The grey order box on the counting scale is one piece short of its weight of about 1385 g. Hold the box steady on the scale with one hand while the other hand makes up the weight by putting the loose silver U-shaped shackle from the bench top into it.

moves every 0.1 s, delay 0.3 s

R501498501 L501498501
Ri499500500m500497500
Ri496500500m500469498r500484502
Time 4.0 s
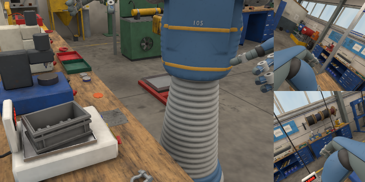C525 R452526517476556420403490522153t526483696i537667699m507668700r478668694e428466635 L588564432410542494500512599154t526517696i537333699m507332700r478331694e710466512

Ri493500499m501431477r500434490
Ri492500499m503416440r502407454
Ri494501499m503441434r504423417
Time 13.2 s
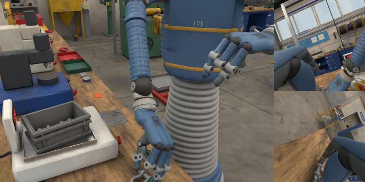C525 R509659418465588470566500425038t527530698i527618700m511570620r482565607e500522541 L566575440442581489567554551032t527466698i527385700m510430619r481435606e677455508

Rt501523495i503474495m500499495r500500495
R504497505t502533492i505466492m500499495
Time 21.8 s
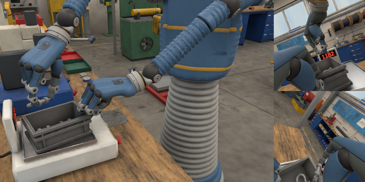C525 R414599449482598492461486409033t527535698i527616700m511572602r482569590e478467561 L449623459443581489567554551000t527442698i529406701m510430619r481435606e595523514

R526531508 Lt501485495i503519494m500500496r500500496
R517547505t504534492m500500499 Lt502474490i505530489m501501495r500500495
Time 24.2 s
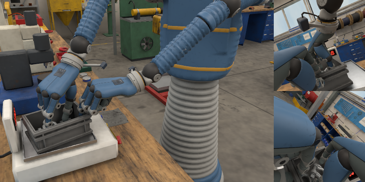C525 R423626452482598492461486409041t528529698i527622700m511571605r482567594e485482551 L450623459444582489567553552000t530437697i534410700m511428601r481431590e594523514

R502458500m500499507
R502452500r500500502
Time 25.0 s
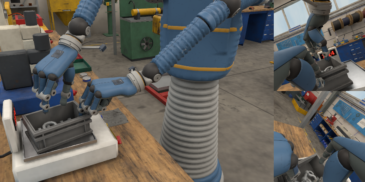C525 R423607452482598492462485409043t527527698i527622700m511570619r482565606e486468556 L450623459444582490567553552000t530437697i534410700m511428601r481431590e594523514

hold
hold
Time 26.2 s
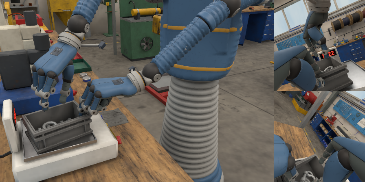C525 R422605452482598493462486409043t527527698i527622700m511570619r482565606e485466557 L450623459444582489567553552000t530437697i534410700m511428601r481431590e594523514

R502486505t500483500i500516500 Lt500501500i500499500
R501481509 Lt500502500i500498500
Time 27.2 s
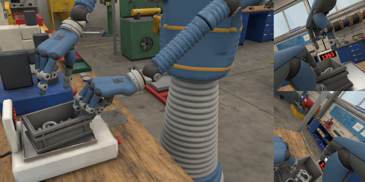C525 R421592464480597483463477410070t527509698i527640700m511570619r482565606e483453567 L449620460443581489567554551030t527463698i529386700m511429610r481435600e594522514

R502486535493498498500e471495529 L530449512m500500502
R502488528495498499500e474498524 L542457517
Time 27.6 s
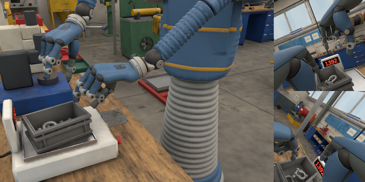C525 R421586478480593470466465413070t527509698i527640700m511570619r482565606e476444579 L453605460442581488566555551035t527467698i527383700m511430618r481435606e596507513

Re488506504 L550474520
R502497503 L545478519
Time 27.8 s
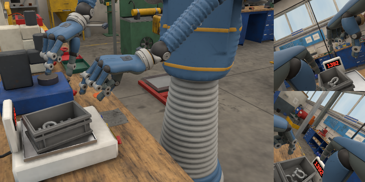C525 R422584483481592467466462414070t527509698i527640700m511570619r482565606e473442584 L460598462442580487565556551035t527467698i527383700m511430619r481435606e600496512

L534483515
L523488511
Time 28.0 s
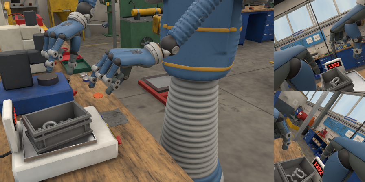C525 R422583485481592466467461414070t527509698i527640700m511570619r482565606e471441587 L469593465442580486565556551035t527467698i527383700m511430619r481435606e605486511

R501498501 L513493507
hold
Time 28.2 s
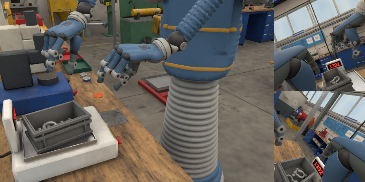C525 R422583485482592466467461414070t527509698i527640700m511570619r482565606e470441588 L476590468442580487565556551035t527467698i527383700m511430619r481435606e610479510

hold
hold
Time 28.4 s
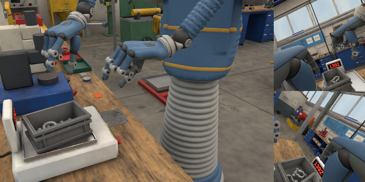C525 R422583485482592466466462414070t527509698i527640700m511570619r482565606e470441588 L479588470442580487566556551035t527467698i527383700m511430619r481435606e614475510

hold
hold
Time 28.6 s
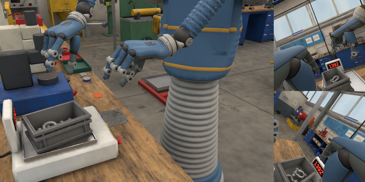C525 R422583485482592466466462414070t527509698i527640700m511570619r482565606e469441588 L480588470442581488566555551035t527467698i527383700m511430619r481435606e615474510

hold
L502498501
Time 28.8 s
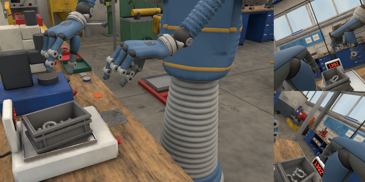C525 R422583485482592466466462414070t527509698i527640700m511570619r482565606e469441588 L480588470443581489567554551035t527467698i527383700m511430619r481435606e615474510

L504498500
hold
hold
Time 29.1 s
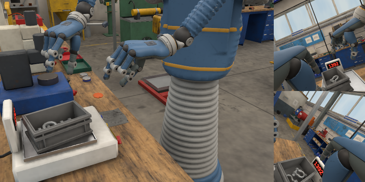C525 R422583485482592466466462414070t527509698i527640700m511570619r482565606e470441588 L480588470443581489567554551035t527467698i527383700m511430619r481435606e615474510

hold
hold
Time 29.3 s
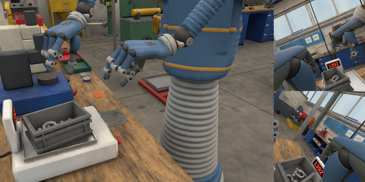C525 R422583485482592466466462414070t527509698i527640700m511570619r482565606e470441588 L480588470443581489567554551035t527467698i527383700m511430619r481435606e616474510

hold
hold
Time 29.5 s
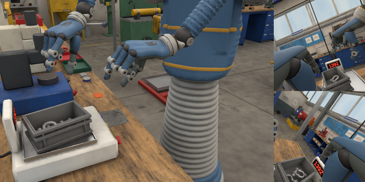C525 R422583485482592466466462414070t527509698i527640700m511570619r482565606e470441588 L481588470442581489567554551035t527467698i527383700m511430619r481435606e616474509

hold
R502498501
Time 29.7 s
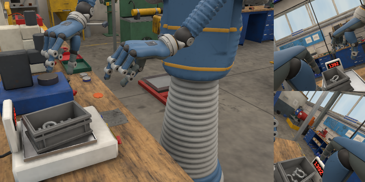C525 R422583485482592466466462414070t527509698i527640700m511570619r482565606e470441588 L481588470442581489567554551035t527467698i527383700m511430619r481435606e616474509

hold
hold
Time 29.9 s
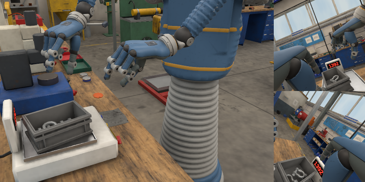C525 R422583485482592466466462414070t527509698i527640700m511570619r482565606e470441588 L481588470443581489567554551035t527467698i527383700m511430619r481435606e616474509

hold
hold
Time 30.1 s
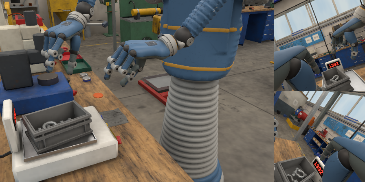C525 R422583485482592466466462414070t527509698i527640700m511570619r482565606e470441588 L481588470443581489567554551035t527467698i527383700m511430619r481435606e616474509

done
